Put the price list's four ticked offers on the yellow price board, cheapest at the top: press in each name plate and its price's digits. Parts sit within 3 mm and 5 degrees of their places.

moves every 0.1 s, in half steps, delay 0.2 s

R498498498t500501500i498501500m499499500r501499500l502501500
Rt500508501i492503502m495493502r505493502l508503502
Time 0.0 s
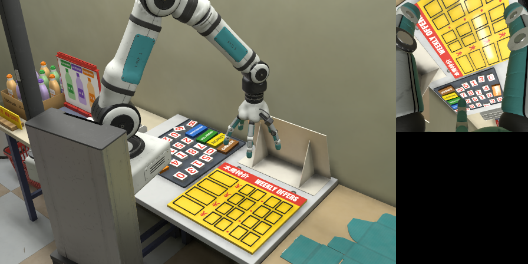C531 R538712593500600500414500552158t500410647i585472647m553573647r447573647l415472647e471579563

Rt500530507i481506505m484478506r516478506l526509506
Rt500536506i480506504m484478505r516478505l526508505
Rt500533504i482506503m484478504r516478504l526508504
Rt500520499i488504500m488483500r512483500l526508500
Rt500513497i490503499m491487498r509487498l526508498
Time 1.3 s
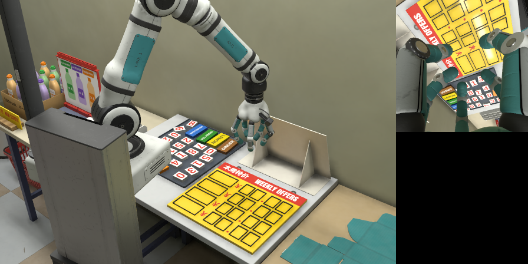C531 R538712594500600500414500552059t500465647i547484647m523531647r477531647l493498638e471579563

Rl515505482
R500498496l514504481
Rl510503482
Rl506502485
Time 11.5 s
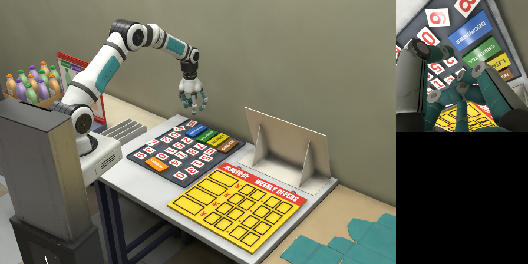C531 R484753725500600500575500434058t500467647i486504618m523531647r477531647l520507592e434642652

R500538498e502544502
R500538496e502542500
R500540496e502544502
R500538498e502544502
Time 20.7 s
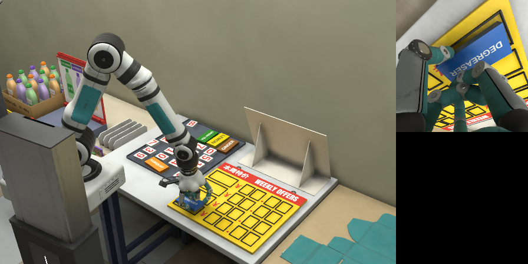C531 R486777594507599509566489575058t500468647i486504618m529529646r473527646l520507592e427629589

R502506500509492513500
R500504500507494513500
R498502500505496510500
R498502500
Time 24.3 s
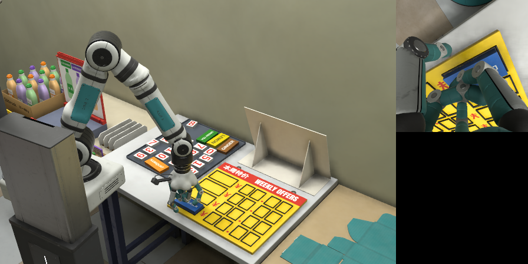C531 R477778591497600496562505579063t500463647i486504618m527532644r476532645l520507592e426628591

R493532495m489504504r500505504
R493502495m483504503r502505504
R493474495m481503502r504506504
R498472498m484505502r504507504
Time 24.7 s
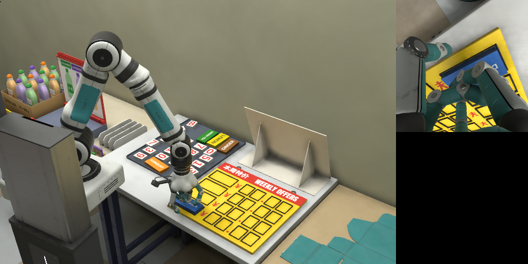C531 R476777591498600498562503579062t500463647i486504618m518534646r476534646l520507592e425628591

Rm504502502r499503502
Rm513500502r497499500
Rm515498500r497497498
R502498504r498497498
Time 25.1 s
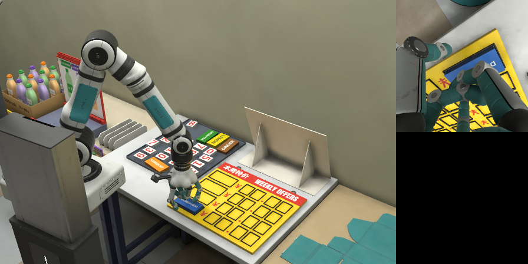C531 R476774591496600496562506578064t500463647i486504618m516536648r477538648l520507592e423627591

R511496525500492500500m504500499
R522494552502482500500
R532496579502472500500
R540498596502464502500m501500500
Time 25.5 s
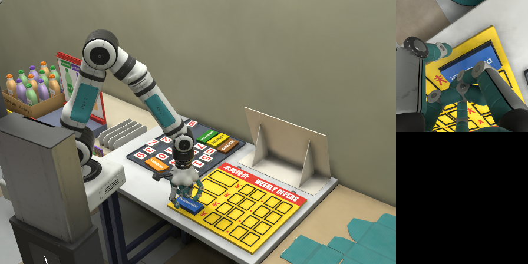C531 R480774599496600496554506584065t500463647i486504618m524535647r475535647l520507592e424627593

R546498610504456502500
R548498614504450500500
R548500616504446500500
R548500616504442502500
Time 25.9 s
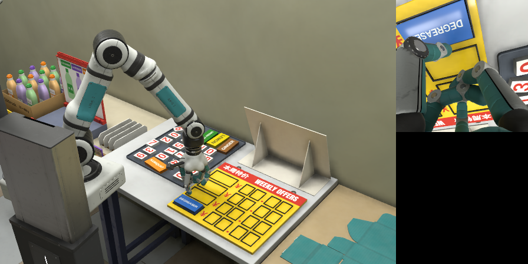C531 R490774622497600496523505597065t500463647i486504618m525534647r475535646l520507592e430631602

R548498616506440501500
R546498616506440499500
R546498616506440499500
R548498614504440500500
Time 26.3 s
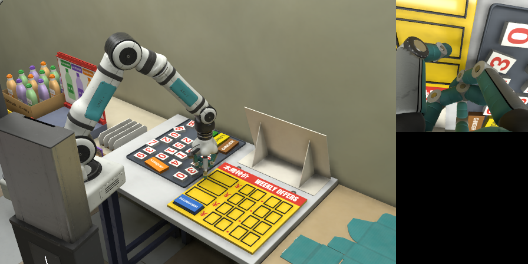C531 R499774644497600497485502599065t500463647i486504618m525534647r475535646l520507592e437638613

R548498614504442498500
R546498614504444498500
R546498610504448498500
R543498604504454498500
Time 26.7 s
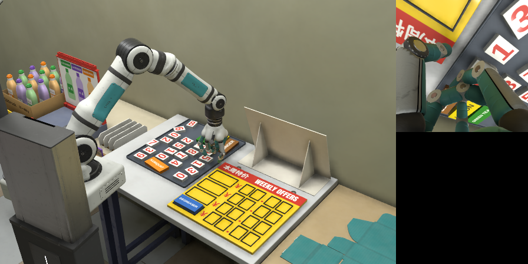C531 R510774669499600498444501583065t500463647i486504618m525534647r475535646l520507592e444649625

R538502591504464500500
R532506575504474500500
R522516552502482498500
R511522531502488498500
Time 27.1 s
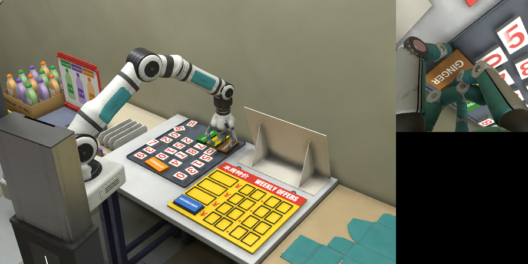C531 R520775691499600500422500563065t500463647i486504618m525534647r475535646l520507592e449661635

R505516514
hold
hold
hold
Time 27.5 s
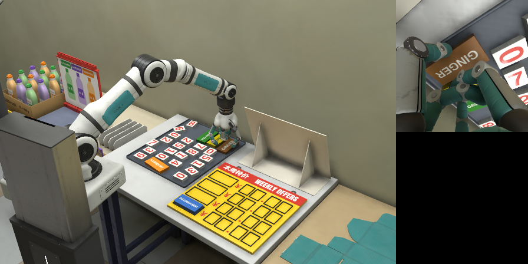C531 R521778694500600500420500560065t500463647i486504618m525534647r475535646l520507592e451666638

hold
hold
hold
R500498496
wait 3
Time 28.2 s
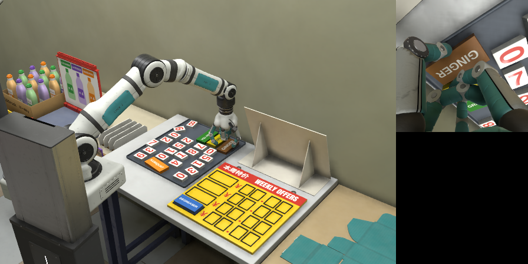C531 R521778693500600500420500560065t500463647i486504618m525534647r475535646l520507592e451666637

Rt500504500m499499500r501498500
hold
hold
hold
hold
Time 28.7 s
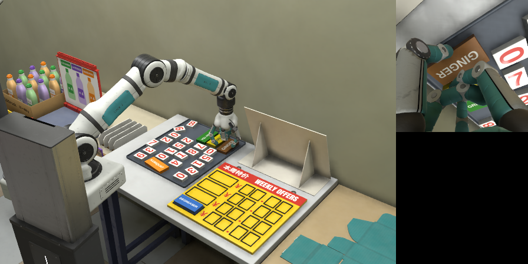C531 R521778693500600500420500560060t500467647i486504618m524533647r476533646l520507592e451666637

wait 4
R498506498
R496514498
R496516498
R498514498
R496510500
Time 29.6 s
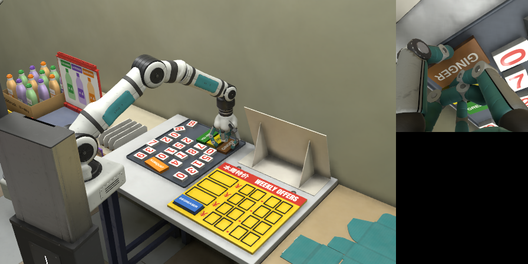C531 R520780693500600500420500560060t500467647i486504618m524533647r476533646l520507592e451667638

R492508503r499503501
R496508500r498506502
R500510496498500500500t500501500r497509503
R501510494t500502499m499502500r495513504
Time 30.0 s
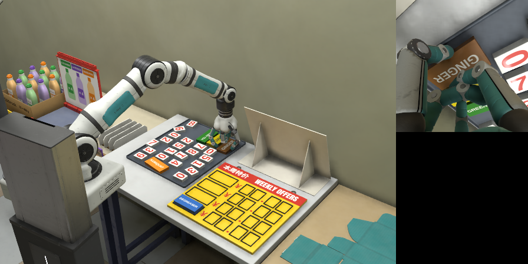C531 R521781694500600501420500560058t500467647i486504618m524533647r477530646l520507592e451667638

Rm500501500
Rt500499500
Rt500499501m500499500r496507501
Rt500501501m498496500r501499500
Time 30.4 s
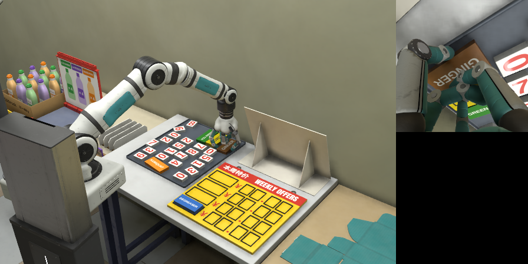C531 R521782693500600500420500560061t500469646i486504618m524534647r476535648l520507592e452668638

Rr503494498
Rt500502500r503494499
Rt500503499m498496500
Rt500505498m497495500
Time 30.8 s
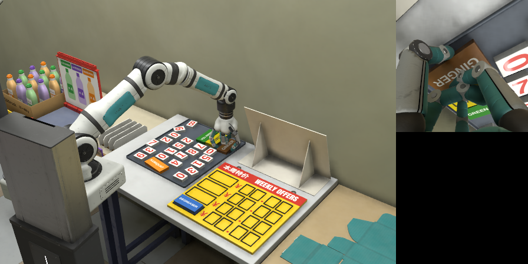C531 R521783693500600500420500560057t500468647i486504618m522531647r477532647l520507592e452668638

Rt500507497m497494499r501497499
R498498500t500509496m497494499r502496499
Rt500510495m497493498
Rt500511495m497493497
hold
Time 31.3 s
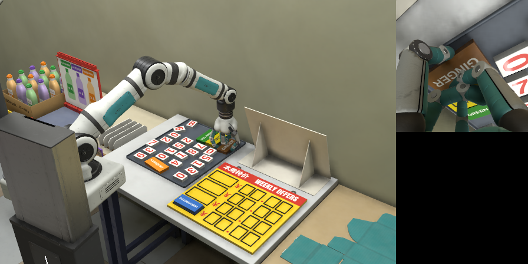C531 R521783693500600500420500560056t500469646i486504618m522530647r477532647l520507592e452668638

hold
R499474494500504500500
R499450486500514500500
R494448458500536500500
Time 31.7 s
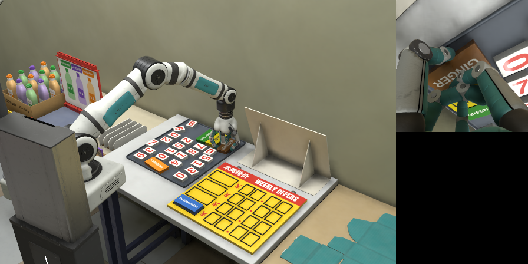C531 R520782693500600500420500560055t500470646i486504618m522531647r478532647l520507592e451667638

R488466427500556500500
R489482415502568500500
R489494417502572500500
R488500421500572500500
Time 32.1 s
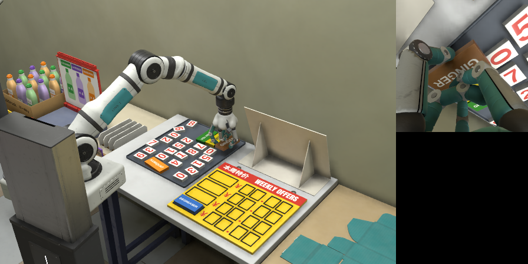C531 R519774683500600500442500582055t500470646i486504618m522531647r478533647l520507592e448656630

R488500423500574500500
R490498425500574502500
R490498425500574502500
R490498421500574500500
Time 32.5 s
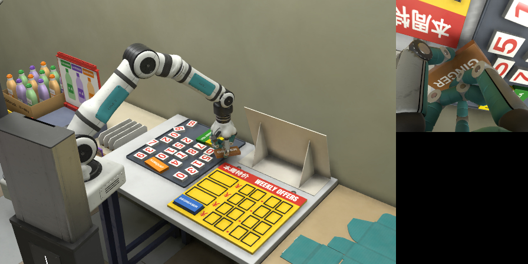C531 R517774666501600501493499600055t500470646i486504618m522531647r478533647l520507592e446649622

R487498419500572500500
R488500423500564502500
R489504431500554502500
R492512447500540500500
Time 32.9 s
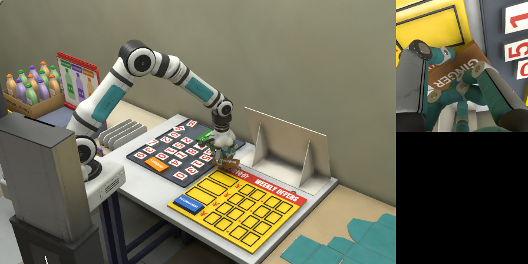C531 R514774648500600502550498586055t500470646i486504618m522531647r478533647l520507592e444644614

R494518464500526500500
R496512482498512500500
R497504492
hold
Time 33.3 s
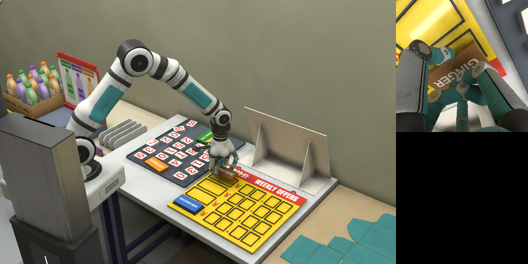C531 R513777640500600502567499574055t500470646i486504618m522531647r478533647l520507592e445643611

R498498498500500500500
hold
R496504498502500496500
R494512497501500494500
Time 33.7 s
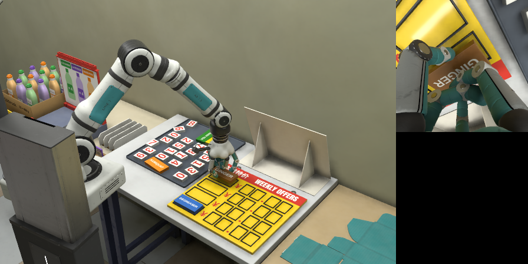C531 R513777639501600501568499574055t500470646i486504618m522531647r478533647l520507592e445643611

R494514499502500496500
R498512500
hold
hold
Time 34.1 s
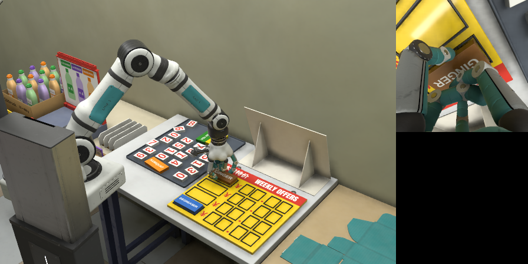C531 R512780639503600502568496574055t500470646i486504618m522531647r478533647l520507592e445643611

hold
R498498498t500496500m504506500r498503500
Rt500494500m507509500r497505500
Rt500493500m508511500r496505500
Rm504505500r497502500
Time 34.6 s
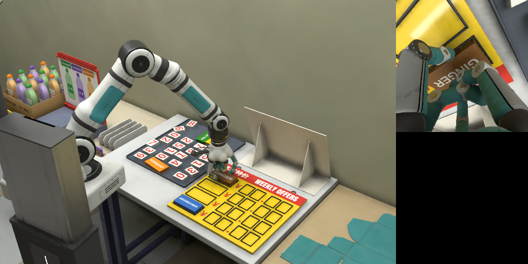C531 R512780639503600502568496574062t500468646i486504618m524534647r477535648l520507592e445643611

Rt500499501m499498500r499499500
Rm497495500r501498499
Rr501498499
Rm498497500
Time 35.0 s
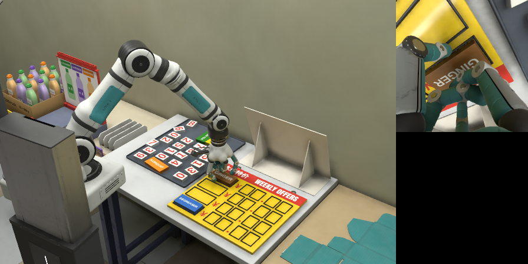C531 R512780639503600502568496574069t500464646i486504618m527538647r474536647l520507592e445643611

hold
Rt500499500
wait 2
R500474498496500504500
R497454494493500509500
R491464469493500509500
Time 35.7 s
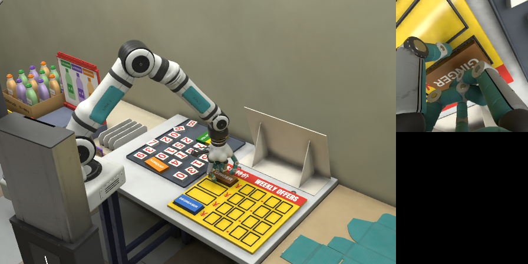C531 R512780639503600502568497574066t500463647i486504618m525535647r475535647l520507592e445643611

R484492443493500509500
R487514453495500507500
R494526483
R498538498
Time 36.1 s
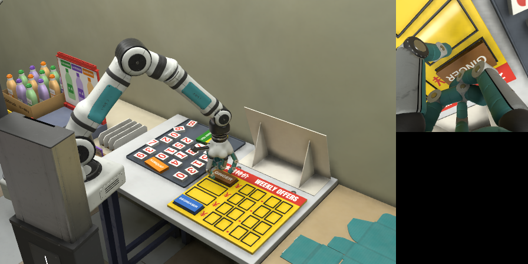C531 R510775631496600496568505574066t500463647i486504618m525535647r475535647l520507592e444642608

R496542498
R494544497m499505502r499505502
R491532495m499509504r499508504
R491502493m495510504r501509504
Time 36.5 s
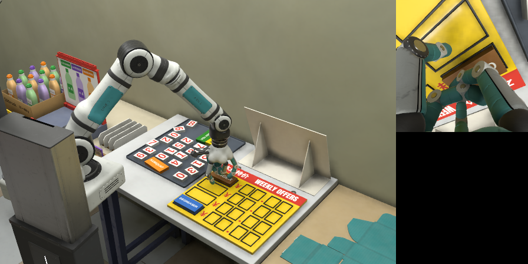C531 R511778631498600498568502574062t500463647i486504618m526531644r475531644l520507592e446643609

R493474495m492510504r504509504
R498472500m493509503r503508503
R498480500m500499501r500501501
R498494498m505495499r498496499
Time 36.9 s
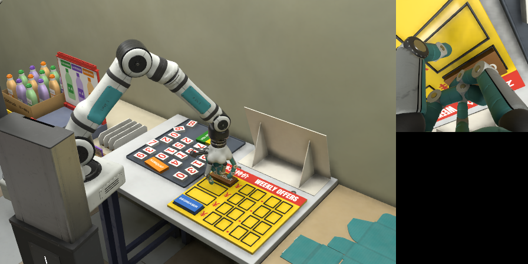C531 R510775630497600497568505574069t500463647i486504618m520540648r477539648l520507592e443641608

Rm506493498r497494498
R496498502500502500500
R482496522500508500500
R467494546500518498500r500499500
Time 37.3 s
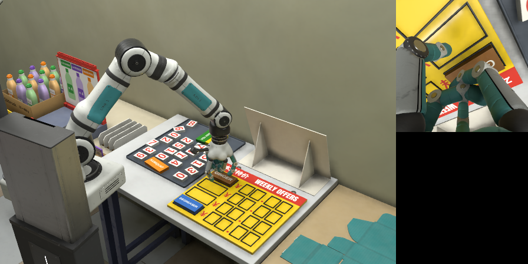C531 R510774631496600496568506573066t500463647i486504618m524535647r475536647l520507592e443641608

R451494568500530498500
R440496581500540498500
R433498591500548498500
R430498598500556496500
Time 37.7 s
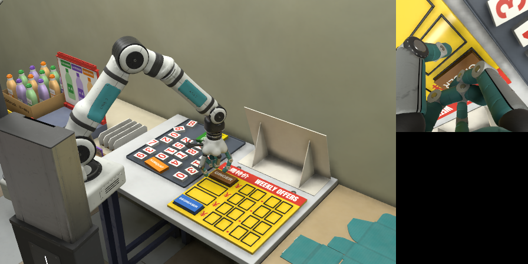C531 R502773642496600496579505561066t500463647i486504618m525535647r475535647l520507592e438639614

R430498600502562496500
R430498598502564496500
R430498598502566498500
R430498600502566498500
